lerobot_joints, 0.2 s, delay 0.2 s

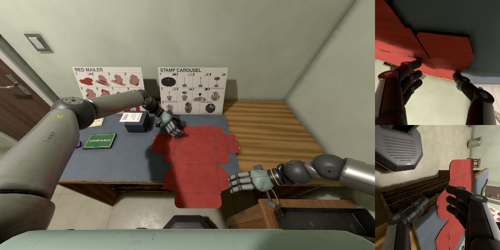R joints 100 90 -134 132 -37 17 35, 296 -209 26, -1 73 -69, 1 69 73, 36, tips 0 -28 145, 23 26 146, 0 26 146, -23 26 146. L joints 85 21 -114 54 -38 59 -42, 614 38 36, -27 -75 -61, 96 -18 -20, 63, tips 0 41 145, 23 -40 146, 0 -40 147, -23 -40 147. Torso joints 735. Base. Head 0 48. Camera 132 -1 610, 67 0 -74, 0 -100 0
{"right_j1.pos": 99.6, "right_j2.pos": 90.2, "right_j3.pos": -134.0, "right_j4.pos": 132.0, "right_j5.pos": -37.0, "right_j6.pos": 16.6, "right_j7.pos": 34.9, "right_grip.pos": 28, "right_thumb_x.pos": 0.0, "right_thumb_y.pos": -27.7, "right_thumb_z.pos": 144.6, "right_index_x.pos": 23.0, "right_index_y.pos": 25.5, "right_index_z.pos": 146.4, "right_middle_x.pos": 0.0, "right_middle_y.pos": 25.5, "right_middle_z.pos": 146.4, "right_ring_x.pos": -23.0, "right_ring_y.pos": 25.5, "right_ring_z.pos": 146.4, "left_j1.pos": 84.6, "left_j2.pos": 21.2, "left_j3.pos": -114.2, "left_j4.pos": 54.5, "left_j5.pos": -38.4, "left_j6.pos": 59.0, "left_j7.pos": -41.7, "left_grip.pos": 50, "left_thumb_x.pos": 0.0, "left_thumb_y.pos": 41.0, "left_thumb_z.pos": 144.8, "left_index_x.pos": 23.0, "left_index_y.pos": -40.5, "left_index_z.pos": 146.3, "left_middle_x.pos": 0.0, "left_middle_y.pos": -39.6, "left_middle_z.pos": 146.7, "left_ring_x.pos": -23.0, "left_ring_y.pos": -39.6, "left_ring_z.pos": 146.7, "t1.pos": 734.9, "forward.pos": 0.0, "left.pos": 0.0, "turn_left.pos": 0.0, "pan.pos": 0.0, "tilt.pos": 48.0}

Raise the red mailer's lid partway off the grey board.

{"right_j1.pos": 83.0, "right_j2.pos": 83.9, "right_j3.pos": -121.4, "right_j4.pos": 133.3, "right_j5.pos": -30.3, "right_j6.pos": 11.7, "right_j7.pos": 38.7, "right_grip.pos": 28, "right_thumb_x.pos": 0.0, "right_thumb_y.pos": -27.9, "right_thumb_z.pos": 144.5, "right_index_x.pos": 23.0, "right_index_y.pos": 25.6, "right_index_z.pos": 146.3, "right_middle_x.pos": 0.0, "right_middle_y.pos": 25.6, "right_middle_z.pos": 146.3, "right_ring_x.pos": -23.0, "right_ring_y.pos": 25.7, "right_ring_z.pos": 146.3, "left_j1.pos": 83.9, "left_j2.pos": 20.7, "left_j3.pos": -114.5, "left_j4.pos": 53.6, "left_j5.pos": -38.2, "left_j6.pos": 58.9, "left_j7.pos": -42.0, "left_grip.pos": 51, "left_thumb_x.pos": 0.0, "left_thumb_y.pos": 41.7, "left_thumb_z.pos": 144.9, "left_index_x.pos": 23.0, "left_index_y.pos": -40.4, "left_index_z.pos": 146.7, "left_middle_x.pos": 0.0, "left_middle_y.pos": -40.4, "left_middle_z.pos": 146.7, "left_ring_x.pos": -23.0, "left_ring_y.pos": -40.4, "left_ring_z.pos": 146.7, "t1.pos": 734.4, "forward.pos": -0.2, "left.pos": 0.2, "turn_left.pos": 0.0, "pan.pos": 0.0, "tilt.pos": 48.0}
